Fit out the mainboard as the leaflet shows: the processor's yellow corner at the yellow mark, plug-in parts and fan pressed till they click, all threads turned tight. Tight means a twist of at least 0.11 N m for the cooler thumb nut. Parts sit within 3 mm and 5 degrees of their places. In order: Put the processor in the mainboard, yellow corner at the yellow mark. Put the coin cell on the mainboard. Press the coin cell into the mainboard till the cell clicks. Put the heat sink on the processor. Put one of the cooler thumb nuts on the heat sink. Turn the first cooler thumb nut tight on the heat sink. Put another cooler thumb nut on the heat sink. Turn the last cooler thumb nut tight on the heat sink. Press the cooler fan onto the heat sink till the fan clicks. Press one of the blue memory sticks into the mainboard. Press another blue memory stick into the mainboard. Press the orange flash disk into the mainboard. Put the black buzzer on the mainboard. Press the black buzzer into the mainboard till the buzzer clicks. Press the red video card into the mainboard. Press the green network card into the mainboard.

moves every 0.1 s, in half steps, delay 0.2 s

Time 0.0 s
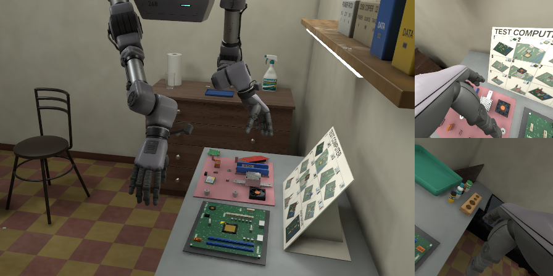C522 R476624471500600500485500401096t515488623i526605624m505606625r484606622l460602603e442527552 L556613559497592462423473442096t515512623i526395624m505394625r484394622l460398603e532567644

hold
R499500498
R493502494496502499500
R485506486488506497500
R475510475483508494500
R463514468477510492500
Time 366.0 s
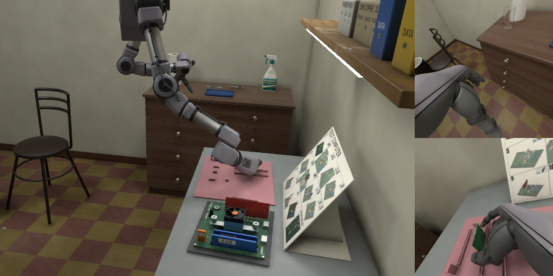C522 R557664599509556582597514479039t514509625i524582626m505543572r489540565l473538558e470585590 L478640785538592507576473441096t515512623i526395624m505394625r484394622l460398603e403594740

R500446498l500500501
R500428500
R500434502
R500456502r500500501
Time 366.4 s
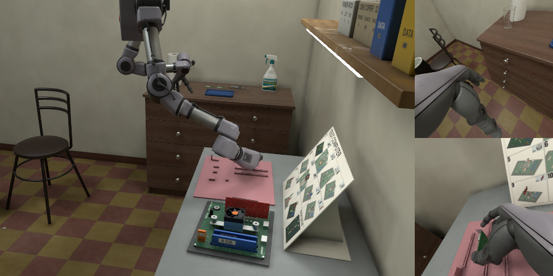C522 R557654599509557582597514479038t515510625i524582626m505543574r489540565l473538559e461583584 L478640785538592507576473441096t515512623i526395624m505394625r484394622l460398603e403594740

R500476502
hold
hold
hold
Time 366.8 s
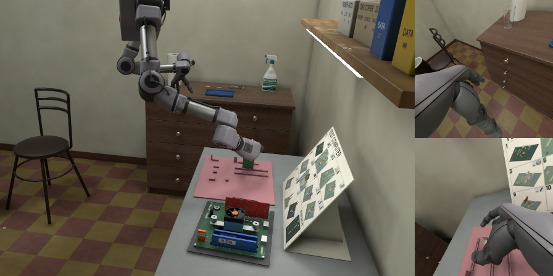C522 R557648599509556582597514479038t515510625i524582626m505543574r489540566l473538559e458581581 L478640785538592507576473441096t515512623i526395624m505394625r484394622l460398603e403594740

hold
Rt500498500i500503500m500500504
Rt500491501i501511501m500504523
Rt500483500i502517500m500527543
Rt500481498i502516499m500552545
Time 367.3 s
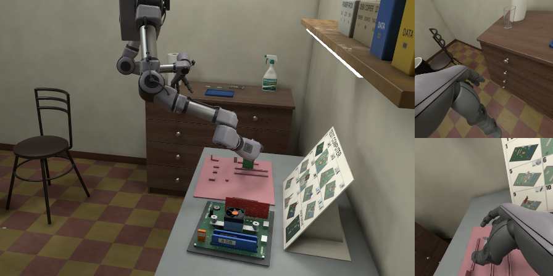C522 R557648599509556582597514479039t515509625i524584626m505543577r489540566l473538559e458581581 L478640785538592507576473441096t515512623i526395624m505394625r484394622l460398603e403594740

Rt500486497i501512497m500556527
Rm500536507
Rm500518500
hold
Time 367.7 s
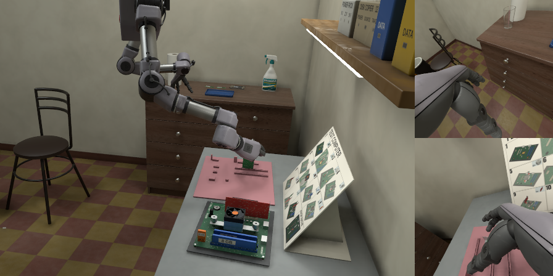C522 R557648599509556582597514479095t515489623i526603625m505596626r489540566l473538559e458581581 L478640785538592507576473441096t515512623i526395624m505394625r484394622l460398603e403594740

hold
R502498500495490495500t500509502i500499500m500494500
R504498501490478489500t500513502i500496500m500490500
R506496501482464481500t500515501i499494499m500489499
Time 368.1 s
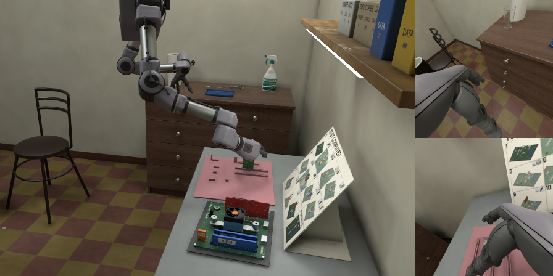C522 R557648599509556582597514480096t515488623i525601626m505606626r489540566l473538559e459581581 L478640785538592507576473441096t515512623i526395624m505394625r484394622l460398603e403594740

R507496504475450475500t500513500i500495498m500490499
R507494506470442472500t500511500i500497498m500490500
R506494508468438471500t500510500i500496499m500489501
R504496507468440471500t500511500i499493500m500489501
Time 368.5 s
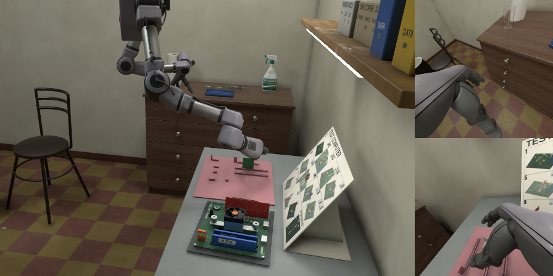C522 R557648599495567574600499508072t515505624i525592626m505593625r489540566l473538559e468581583 L478640785538592507576473441096t515512623i526395624m505394625r484394622l460398603e403594740

R504496507468438471500t500511500i499490500m500489500
R504494507468438471500t500510500i499489500m500489500
R502494507468440471500t500509500i499489500m500489500
R500496508468440471500t500509500i499489500m500489500
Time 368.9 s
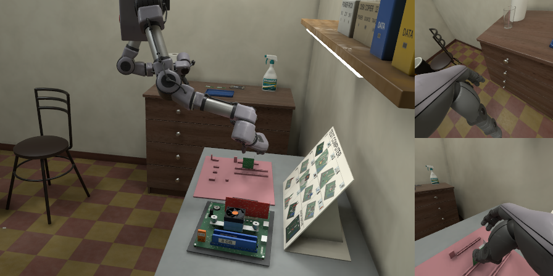C522 R558648600483584551585486551048t515518624i524584625m505579626r489540566l473538559e477580587 L478640785538592507576473441096t515512623i526395624m505394625r484394622l460398603e403594740

R500496508468438471500t500509500i499489500m500489500
R502496509470438472500t500505500i499489500m500494500
R500498508470440472500t500503500i499495500m500495500
R498504508471444474500t500503500i499495500
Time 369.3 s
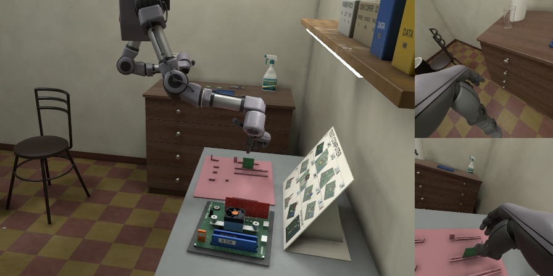C522 R558647601486596523552487585024t515528625i523570625m505565626r489540566l473538559e482581591 L478640785538592507576473441096t515512623i526395624m505394625r484394622l460398603e403594740

R499508506475452477500t500502499i500498499m500498499
R501506504485470486500t501506498i500495499m500496498r500500498l500500499
Rt500501500i500498500m500499500r500499500l500500501
Rt500502500i500499500m500499500r500500499l500499500
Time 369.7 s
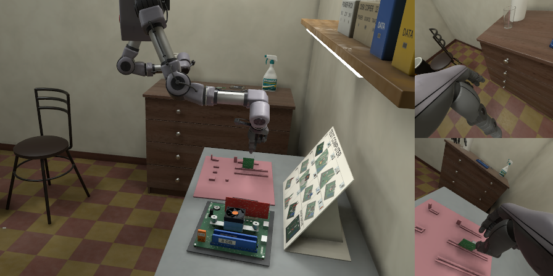C522 R558648601499600501515499599016t515532624i522564625m505562625r489540566l473538559e482584595 L478640785538592507576473441096t515512623i526395624m505394625r484394622l460398603e403594740

Rt500505499i500498499m500498499r500500498l500500498
R498502500t500499500i500500501m500501500r500500501l500501500
R492514500i500500501r500500501l500500501
R487528501t500496501
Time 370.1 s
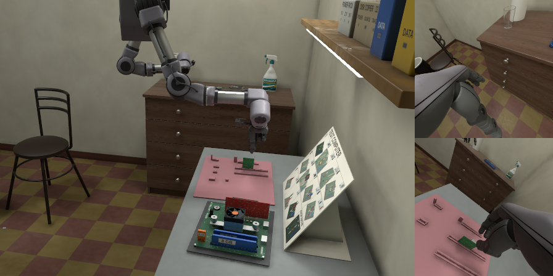C522 R559648601500600500513500599009t515536623i522561624m505559624r489540564l473537558e482584596 L478640785538592507576473441096t515512623i526395624m505394625r484394622l460398603e403594740

R484538504
R487538503
R492534500
R498526500
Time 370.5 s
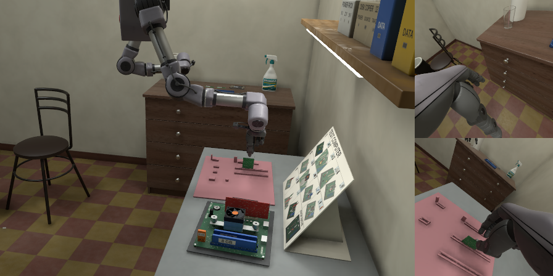C522 R556654602500600500513500599014t515532624i522562626m505561625r489540566l473537560e481585597 L478640785538592507576473441096t515512623i526395624m505394625r484394622l460398603e403594740

R502516500
R500510500
hold
hold
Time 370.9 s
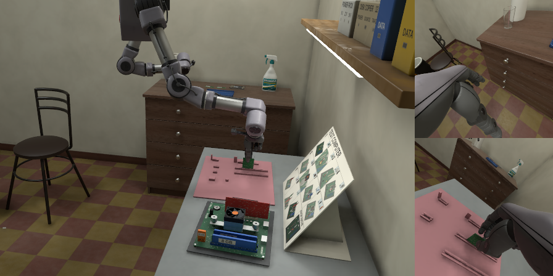C522 R555659602500600500513500599014t515532624i522562626m505561625r489540566l473537560e483585599 L478640785538592507576473441096t515512623i526395624m505394625r484394622l460398603e403594740

Rt500501501i500497500m500499501
Rt500504501i499494500m500496501
Rt500505500i499494500
Rt500507499i499493499m500501500
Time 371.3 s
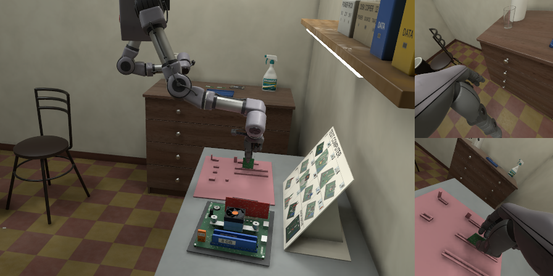C522 R556659602500600500513500599012t515533625i521559626m505560625r489540566l473537560e483585599 L478640785538592507576473441096t515512623i526395624m505394625r484394622l460398603e403594740

Ri499494499
R499504498t501515495i499493497m500493497r500500499l500500499
Rt503526488i499488494m500484493r500500497l500500497
Rt505535481i499483491m500478490
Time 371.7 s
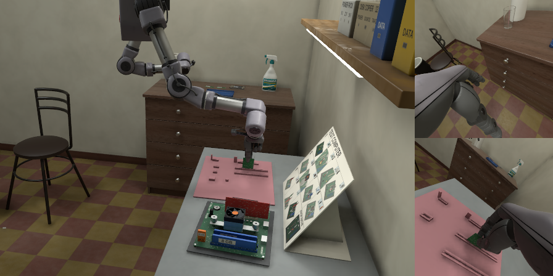C522 R556659602500600500513500599003t515539624i521552625m505561625r489540566l473537560e483585599 L478640785538592507576473441096t515512623i526395624m505394625r484394622l460398603e403594740

Ri499484492m500478489r500500497l500500497
Rr500500497l500500498
Rm500478488l500500498
Rr500500497l500500498
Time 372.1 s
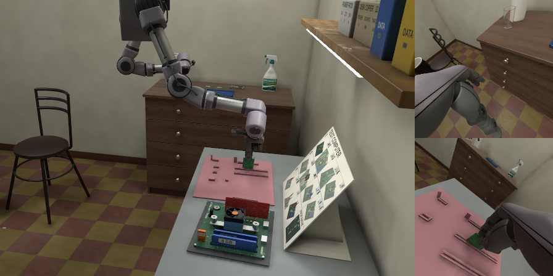C522 R556659602500600501513499599000t515541623i521551624m505560626r489540562l473537556e483585599 L478640785538592507576473441096t515512623i526395624m505394625r484394622l460398603e403594740

hold
Rt506532482r500501497l500501498
hold
hold
Rr500501498l500501498
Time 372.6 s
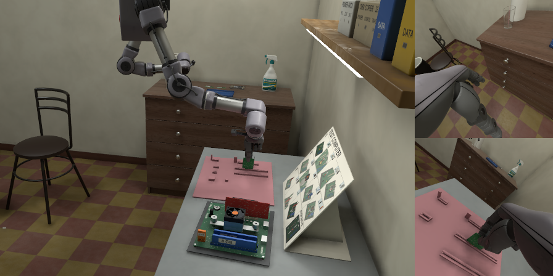C522 R556659602500600501513499599000t515541623i521551624m505560625r488541557l473538553e483585599 L478640785538592507576473441096t515512623i526395624m505394625r484394622l460398603e403594740

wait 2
Rt503517493i499492497m500488495
R498500500t499500500i500499500m500499500r500499501l500499501
Rt500499500i500501500m500501500
R500500500498500500500
R498500500498500493500t500500499i500501499m500502500
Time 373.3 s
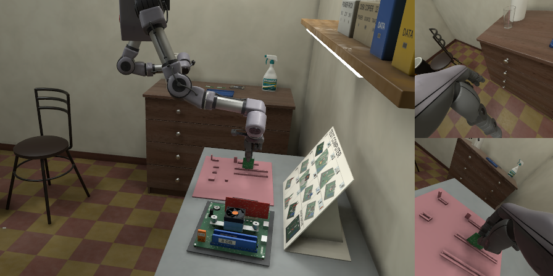C522 R555659601500600500513500599002t515539624i521552625m505560626r488541556l473538552e483585599 L478640785538592507576473441096t515512623i526395624m505394625r484394622l460398603e403594740

R498500501498500485500m500502500
R496500501499500481500t500497500i500504500m500504500
R496500501499500481500t500497500m500503500
Rm500501500
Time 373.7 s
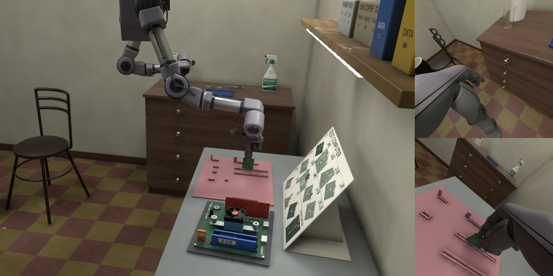C522 R555659601507600499513500599005t515538623i521553624m505562625r488541557l473538552e477587597 L478640785538592507576473441096t515512623i526395624m505394625r484394622l460398603e403594740

Rt500498500i500503500m500498500r500500502l500500502
Ri500503501m500497500r500499505l500500504
Rt500498501i500503501r500499506l500499505
Rt500499501i500501501r500499507l500500505
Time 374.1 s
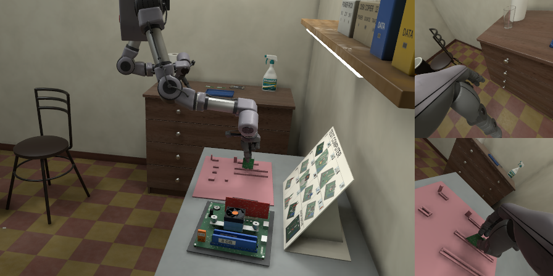C522 R555659601513599498513500599011t515534623i521558624m505563625r488541558l473538553e474587595 L478640785538592507576473441096t515512623i526395624m505394625r484394622l460398603e403594740

Rt501503501i500496500m500496500r500500505
Rt501505500i500495500m500495500l500500502
Rt500505500i499495500m500495500
Rt500505500i500495500
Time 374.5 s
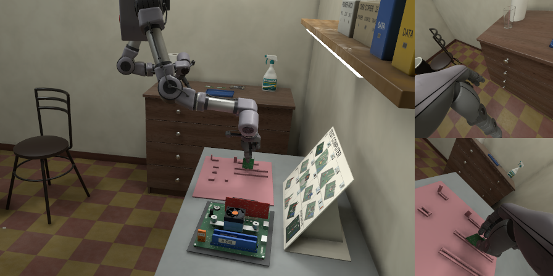C522 R555659601513599498513500599009t515535625i521558625m505560626r489540566l473538559e474587595 L478640785538592507576473441096t515512623i526395624m505394625r484394622l460398603e403594740

Rt501506498i500497499m500496498
Rt502520491i499491495m500489494r500500498l500500498
Rt504532483i499486492m500482490r500500497
Rt505535480i499485492m500479488l500500497
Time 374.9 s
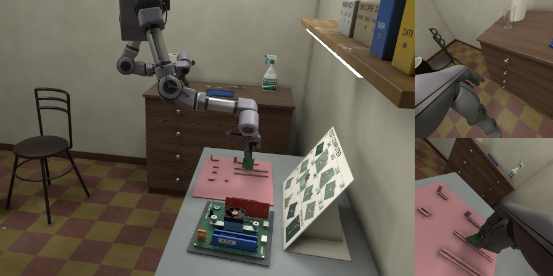C522 R555659601513599498513500599003t515538625i521552625m505559626r489540566l473537559e474587595 L478640785538592507576473441096t515512623i526395624m505394625r484394622l460398603e403594740

Rt505533482m500478488r500500497
Rr500500497l500500498
Rm500478487l500500498
Rr500500497l500500498
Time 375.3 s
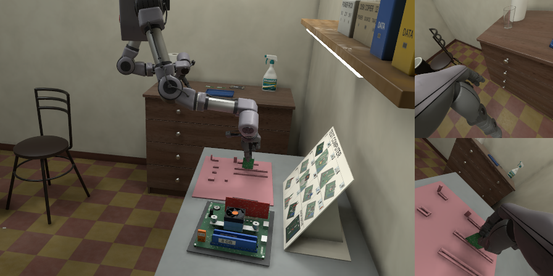C522 R555659601513599499513499599000t514540623i521551623m505560626r489540562l473537556e474587595 L478640785538592507576473441096t515512623i526395624m505394625r484394622l460398603e403594740

hold
Rr500501497l500501498
hold
hold
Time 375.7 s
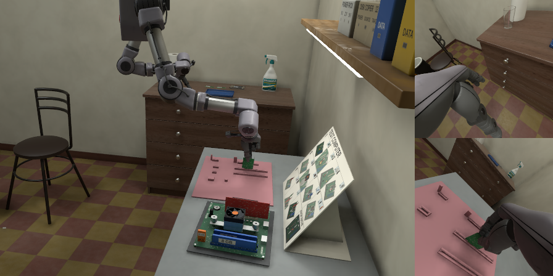C522 R555659601513599499513499599000t514540623i521551623m505560626r488541558l473538553e474587595 L478640785538592507576473441096t515512623i526395624m505394625r484394622l460398603e403594740

Rm500477487r500501498l500501498
hold
hold
R500498498
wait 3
Rt503517493i499493497m500488494l500501500
Rt499500500i500499500m500499500l500500501
Rt500499500i500501500m500501500l500499500
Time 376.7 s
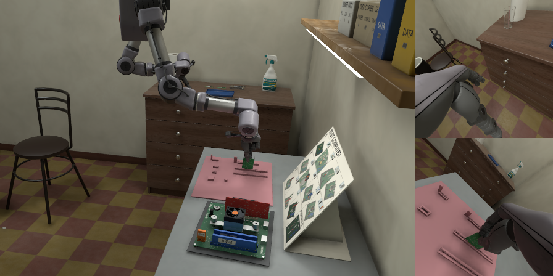C522 R555659601513599499513499599000t514540623i521551624m505560626r488542556l472539551e474587595 L478640785538592507576473441096t515512623i526395624m505394625r484394622l460398603e403594740

Rl500499500
Rt500500499i500501500m500502500
Rm500502500
Rt500495500i500505500m500505500r500500501
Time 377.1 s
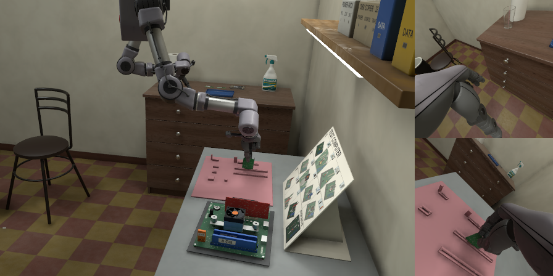C522 R555659601513599498513500599004t514538624i521553624m505561626r488542556l473539551e474587595 L478640785538592507576473441096t515512623i526395624m505394625r484394622l460398603e403594740

Rt500492500i501508500m500504499r500499505l500499504
Rt501493501i501508501m500501499r500498506l500499505
Rt501497501r500498506l500499505
R500500500499500498500i500503501r500499505l500500504
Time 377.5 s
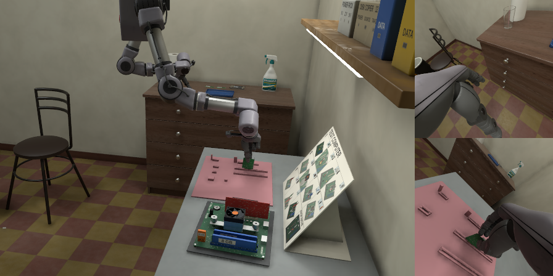C522 R555659601513599498513500599016t515531624i522560624m505565626r489541560l473538554e474587595 L478640785538592507576473441096t515512623i526395624m505394625r484394622l460398603e403594740

R500500502500500494500r500500504l500500503
R498500501499500489500
R496500499498500483500l500500501
R494500499497500479500l500500501
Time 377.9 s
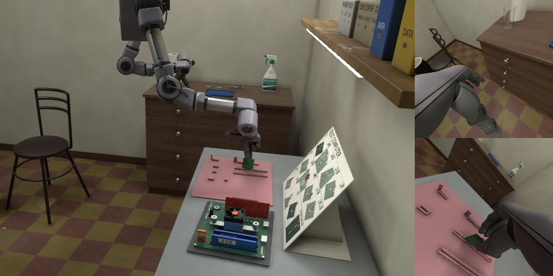C522 R555659601517598498513500599018t515531624i522563625m505564625r489540565l473538559e472587595 L478640785538592507576473441096t515512623i526395624m505394625r484394622l460398603e403594740

R494502500497500479500
R496502501498500483500
R498500500499500487500
hold
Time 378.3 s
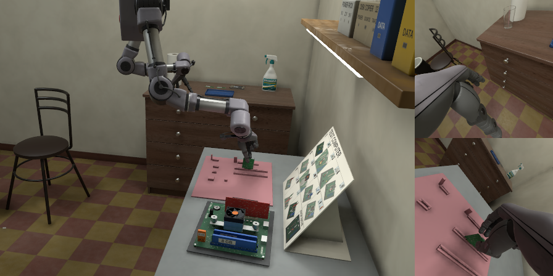C522 R555659601531595496513500599018t515531624i522563625m505564625r489540566l473538560e464588592 L478640785538592507576473441096t515512623i526395624m505394625r484394622l460398603e403594740

hold
R500500500500500498500
hold
R500500500
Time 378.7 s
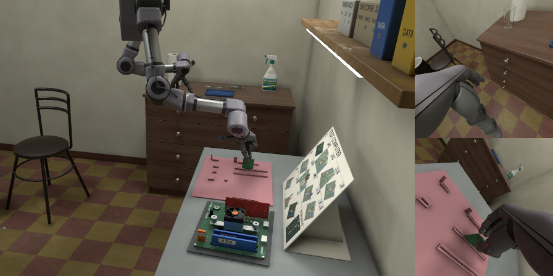C522 R555659601534594495514500599018t515531624i522563625m505564625r489540566l473538560e463588591 L478640785538592507576473441096t515512623i526395624m505394625r484394622l460398603e403594740

R502500500501500504500
R502498499501502511500
R503498497502502515500
R503496495502502517500
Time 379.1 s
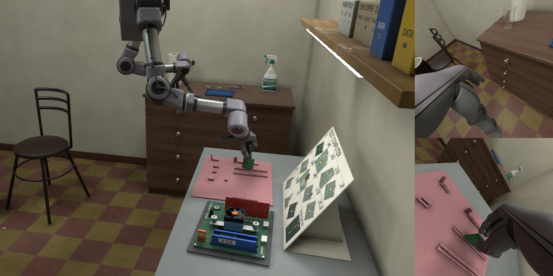C522 R555659601532595496514500599018t515531624i522563625m505564625r489540566l473538560e463588591 L478640785538592507576473441096t515512623i526395624m505394625r484394622l460398603e403594740

R503498495502502515500
hold
R500500500
hold
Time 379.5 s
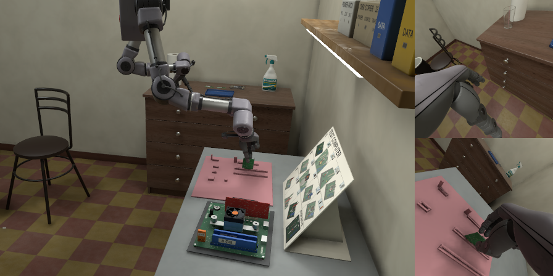C522 R555658600522598497515499599018t515531624i522563625m505564625r489540566l473538560e469587593 L478640785538592507576473441096t515512623i526395624m505394625r484394622l460398603e403594740

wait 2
Rt500502500i500499500m500498500
Rt500505500i500495500m500495500
Rm500495500
Rt500505500i500495500m500495500
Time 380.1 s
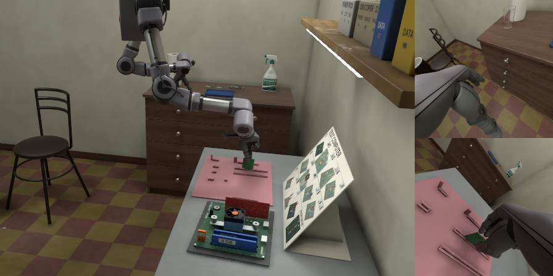C522 R555659600522598497515500599016t515532624i522562625m505563625r489540566l473538560e469587593 L478640785538592507576473441096t515512623i526395624m505394625r484394622l460398603e403594740

Rt500505500i500495500m500494500
Ri500495500m500495500
Rt500505500i499495500m500494500
Rt500505500i500495500
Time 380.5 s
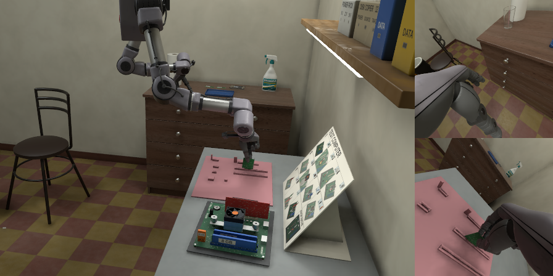C522 R555659600522598497515500599003t515538625i521556625m505556626r489540566l473538560e469587593 L478640785538592507576473441096t515512623i526395624m505394625r484394622l460398603e403594740

Rt501513495i499494497m500494496r500500499l500500499
Rt503527487i499487494m500488492r500500497l500500497
Rt505537478i499482490m500483488
Rt505535480r500500497
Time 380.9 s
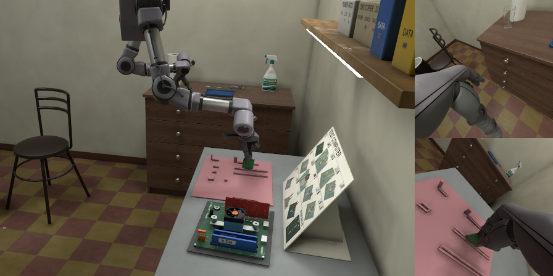C522 R555658600522598497515500599000t515541625i521553626m505553625r489540565l473538559e469587593 L478640785538592507576473441096t515512623i526395624m505394625r484394622l460398603e403594740

Rt506535480i498480490m500482489r500500497l500500498
Rt506534480l500500498
Rr500500497l500500498
R500498498r500501497l500500498
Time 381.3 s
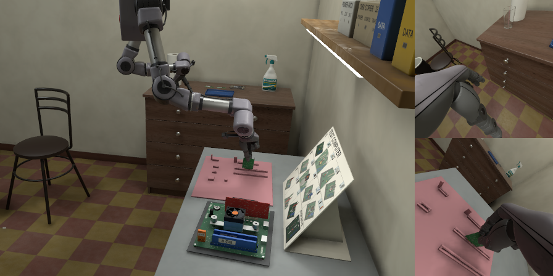C522 R555659600522598497515499599000t514542624i521553625m505552625r489540561l473538556e469587593 L478640785538592507576473441096t515512623i526395624m505394625r484394622l460398603e403594740

R500492498
R500486500r500501498l500501498
R500476500
R500466500
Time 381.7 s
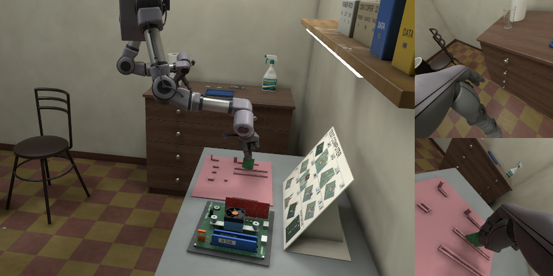C522 R555658600522598497515499599000t515542623i521553625m505552625r488541558l473538554e468587592 L478640785538592507576473441096t515512623i526395624m505394625r484394622l460398603e403594740

R500454500r500501499l500501499
R500452500
R500468500
R500488500t507534481m500482490r500501499l500501499
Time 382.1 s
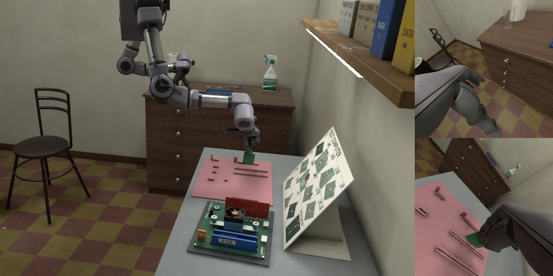C522 R555650600522598497515500599000t515543623i521553625m505552625r488542556l473539552e466585588 L478640785538592507576473441096t515512623i526395624m505394625r484394622l460398603e403594740

hold
hold
hold
hold
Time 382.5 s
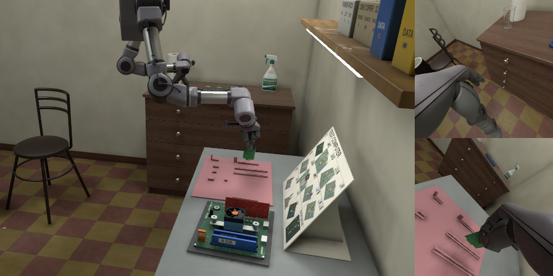C522 R555647600522598497515500599000t515542624i521553625m505552625r488543555l472540551e466584587 L478640785538592507576473441096t515512623i526395624m505394625r484394622l460398603e403594740

R482500483506494491500
R467500469511490482500
R469500469508492485500
hold
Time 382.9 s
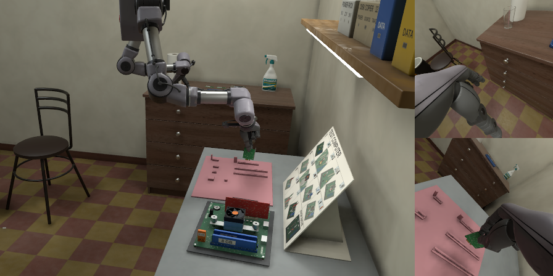C522 R553647599526597500513496599000t515542624i521553625m505552625r488543555l472540551e462581581 L479640786538592507576473441096t515512623i526395624m505394625r484394622l460398603e403594740

R501500502502500499500
hold
hold
R500500498
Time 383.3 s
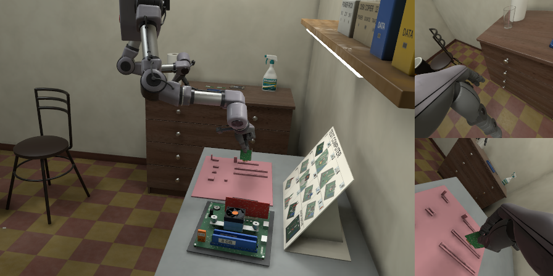C522 R551647596530595504510493599000t515542624i521553625m505552625r488543555l472540551e460579579 L478640785538592507576473441096t515512623i526395624m505394625r484394622l460398603e403594740

hold
B500497500
B499489500
B498478500
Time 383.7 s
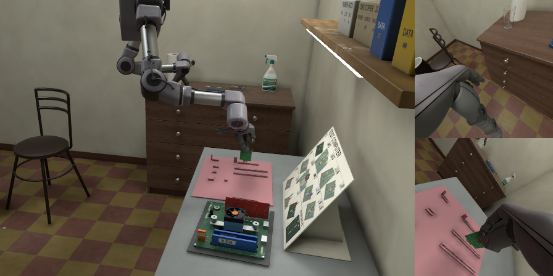C522 R551647596530595504511493599000t515542624i521553625m505552625r488543555l472540551e460579579 L478640785538592507576473441096t515512623i526395624m505394625r484394622l460398603e403594740

B496465500
B496455500
B495445500
B494439500
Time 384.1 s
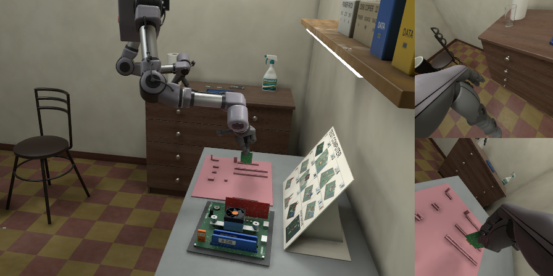C522 R551647586530595504511493599000t515542624i521553625m505552625r488543555l472540551e460579566 L478640775538592507576473441096t515512623i526395624m505394625r484394622l460398603e403594727

B494433500
B494431500
B494432500
B494435500
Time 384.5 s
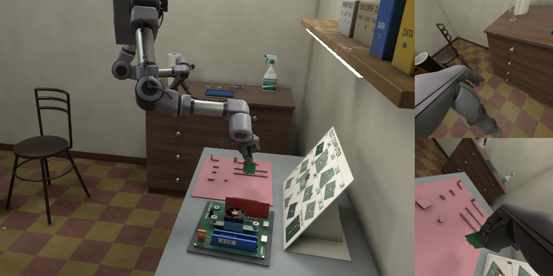C522 R551647560530595503511493599000t515542624i521553625m505552625r488543555l472540551e461579539 L479640749538592507576473441096t515512623i526395624m505394625r484394622l460398603e403594700

Ri498479489 B494438500
B494444500
B495452500
B497463500
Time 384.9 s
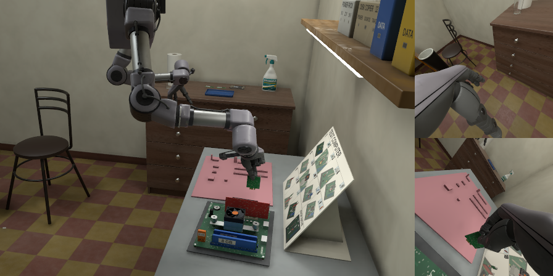C522 R552647533530595503511493599000t515542624i521553625m505552625r488543555l472540551e461579513 L479640722538592507576473441096t515512623i526395624m505394625r484394622l460398603e404594674

B498474500
B499487500
hold
hold
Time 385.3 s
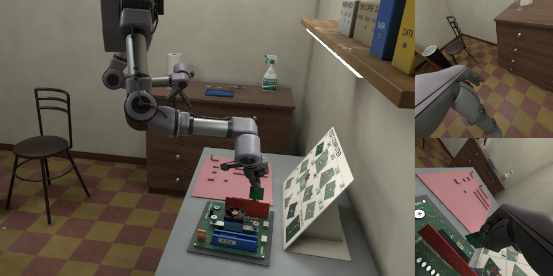C522 R552647518530595503510493599000t515542624i521553625m505552625r488543555l472540551e461579502 L480640707538592507576473441096t515512623i526395624m505394625r484394622l460398603e404594662

hold
hold
hold
hold
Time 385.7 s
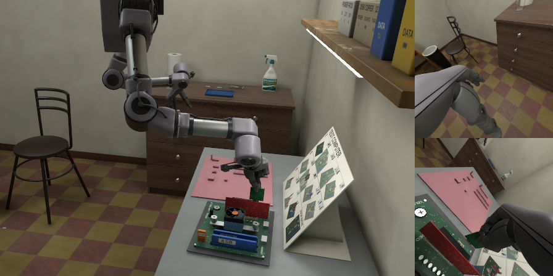C522 R552647519530595503510493599000t515542624i521553625m505552625r488543555l472540551e461579502 L479640708538592507576473441096t515512623i526395624m505394625r484394622l460398603e404594663

R500502500
R501516502
R500532506
R500532506
R500524502
